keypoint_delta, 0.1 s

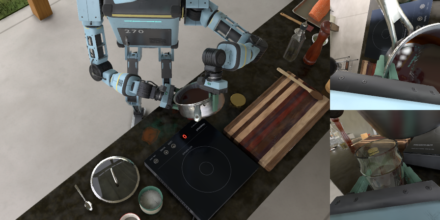R 101 1371 889, 96 22 -17, -17 0 -99, 77. L 197 1173 729, 4 78 -62, -56 53 63, 7. Camera 1421, 0 85 52, 100 0 0

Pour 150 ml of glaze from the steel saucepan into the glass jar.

R500500501498500490501500509 L501494501500500499493508507
